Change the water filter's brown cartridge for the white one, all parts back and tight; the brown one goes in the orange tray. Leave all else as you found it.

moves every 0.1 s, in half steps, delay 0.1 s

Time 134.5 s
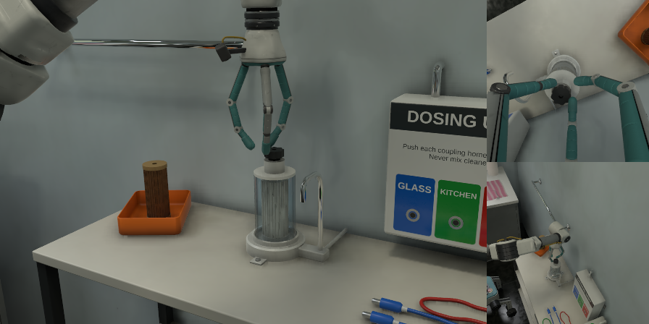C516 R510565490500600501487499599042t500470699i526508699m483518699e495469404

R517492500499360499500m495496501e530546492
R518496501499354499500m499497500
R518496501500350500500
R516498498500354500500
R508500497500362500500
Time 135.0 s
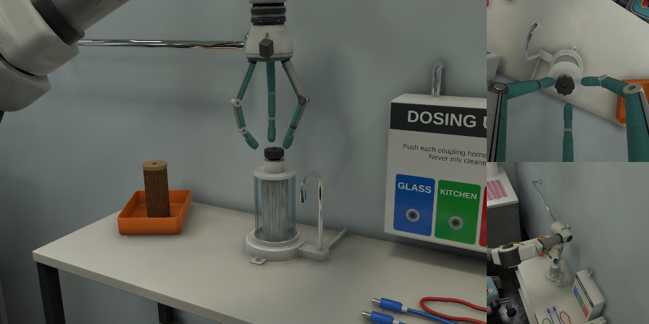C516 R513564491500600500419500559050t500469700i527516700m472516700e500476403

R504500496501394499500
R500500497501436499500
R499498499
hold
hold
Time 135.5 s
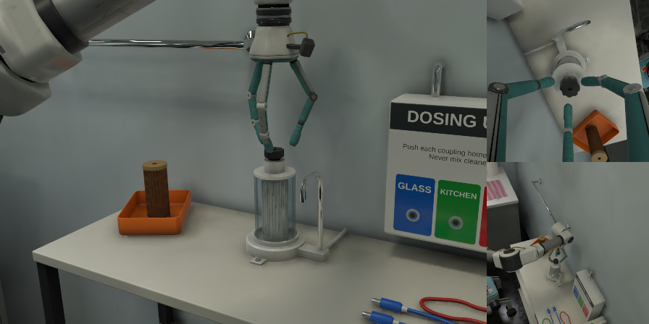C516 R515564490500600501401500487050t500469700i527516700m473516699e502479402

hold
R494504497t500501500i499499500m500499500
R493514496t500503499i496497499m503498500
R493520496t500510497i487492496m512493497e510518501
R494522497t500502500i497498500m502499500
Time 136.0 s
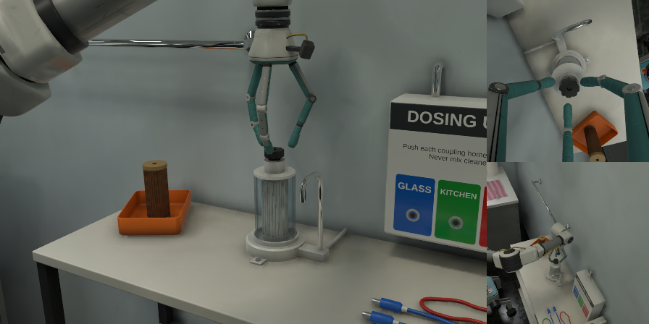C516 R514565490500600501401500485045t500471699i525514699m474515699e502480402

R497518497t500498501i503502501m498501501
R499514499i506504502
R497508500
R496502499i501501500
hold
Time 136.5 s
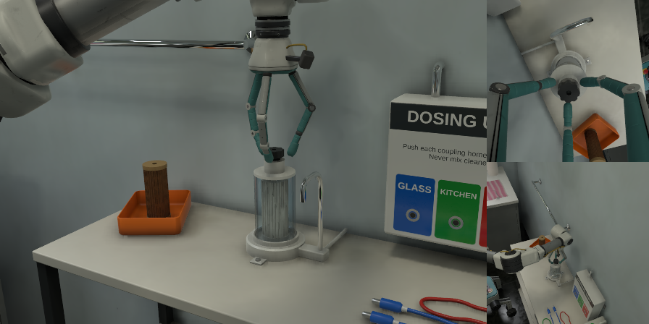C516 R514569490500600501401500485045t500471699i526515700m475514700e503482402

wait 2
Rt500505500i496497500m505497500
hold
Rt500505500i496497500
Rt500505500i496498500m505497500
Rt500505500i496498500
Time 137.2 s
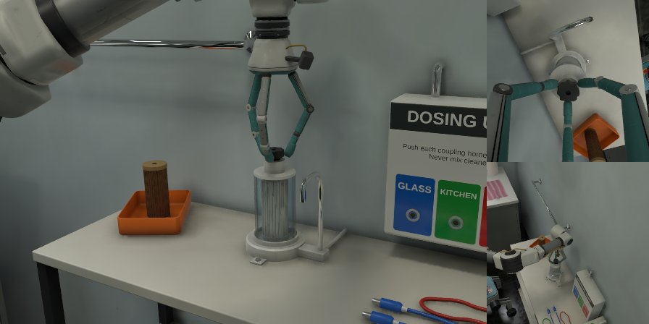C516 R514569490500600501401500485035t500476699i522512699m480512700e503482402

Rt500501500i499500500m505497500
Rt500506498i492495497m508495497
Rt500517494i477487491m522487491
Rt500527490i467481485m533481484
Rt500521492i473484489m527485488
R496496499499506499500m527485488
R496496499500520500500t500523492i470481487m531483486
R496496499500532500500t500525491i468480485m533482484
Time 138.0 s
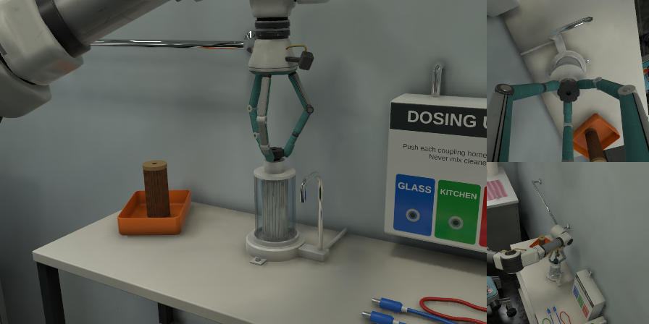C516 R514569490500600500401500487029t500480698i519511699m482510699e503482402

R497496497500540500500i467480485m533481484
R497496497500542500500t500526491i465482485m532479484
R497496497500544500500t500528490i461482483m533477483
R497496497500544500500i459483482m532475483
R496496496500546500500i458485482m531473483
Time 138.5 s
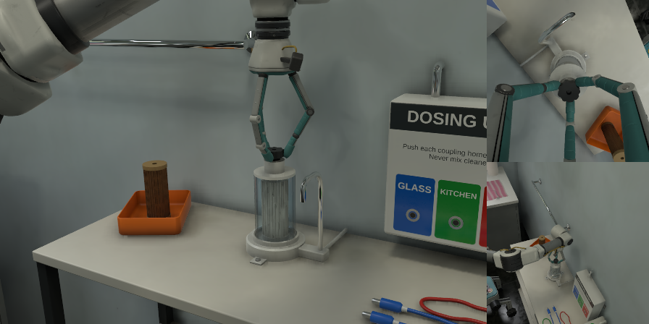C516 R514569490500600501401500510028t500480698i522507699m486513699e502480402

R496496496500540500500i458487483m529471483
R496496496500532500500i457490483m527470483
R497496497500498500500i455492482m526468483
R496496499500490500500i454493482m525466483
Ri454494482m525465483
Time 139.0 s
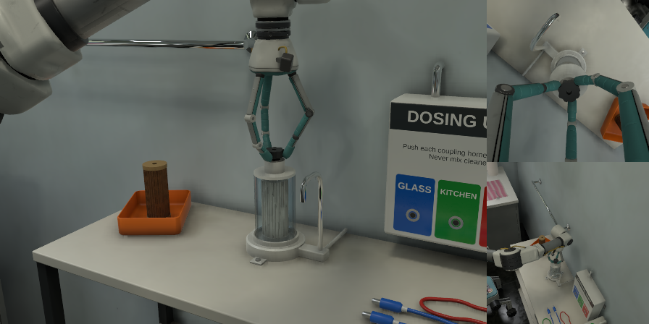C516 R515569490500600501405500530028t500480698i522505699m488515698e501478402

hold
Ri454495482m525464482
Rt501525491i459490484m527471484
Rt500512497i482495495m512487495
Rt500499500i500500501m500500501
R496496499499502499500i501501500m499500500
Rt500498500i501502500m498500500
Ri501502499m498500499
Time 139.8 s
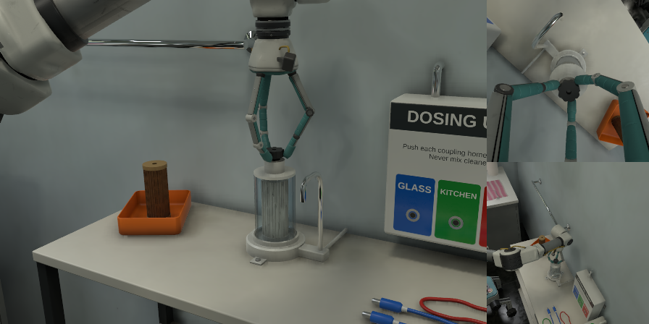C516 R514569490500600501404500527032t500478699i524505700m486516699e501479403

Rt500497500i502503500m496501500
R497482497t500489500i506507500m488503500
R497462497t500483501i510511501m483505501
R490438496t500481500i513512500m481506500
R481422490t500488500i510509500m486505500
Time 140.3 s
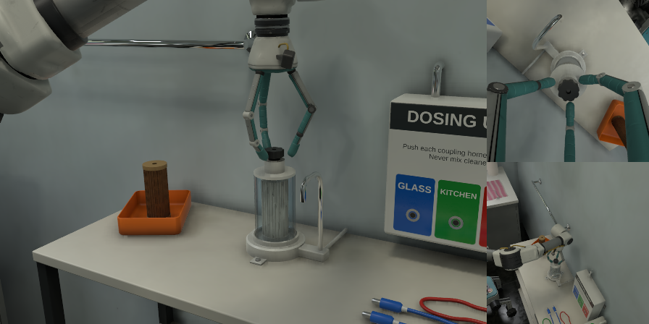C516 R514567490500600500404500527052t500466699i530513699m475518699e501478403

R463414481t500494500m491503500
R447412471i502503500m496501500e488480463
R441422469
R447436471
R461458480
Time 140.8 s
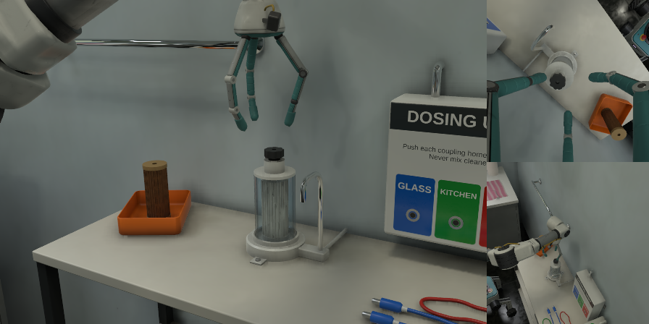C516 R508552487501600500404500527079t500454699i540523699m460523699e498472397

hold
hold
hold
hold
hold
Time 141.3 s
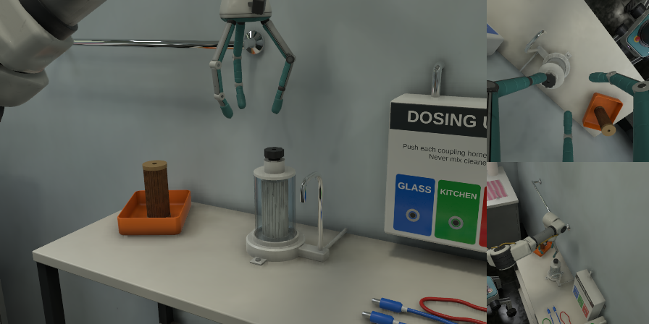C516 R503547484500600500404500527079t500454699i540523699m460523699e497471395

hold
hold
hold
hold
hold
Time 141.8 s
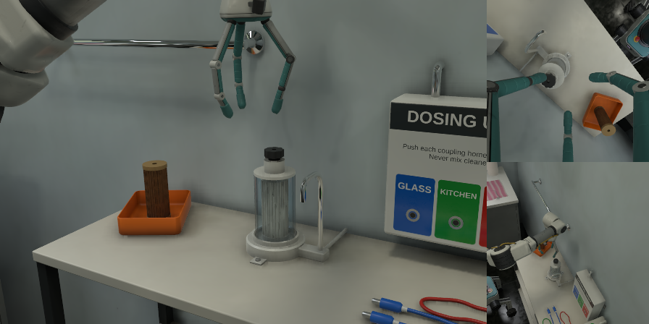C516 R503547484500600500404500527079t500454699i540523699m460523699e497471395

done
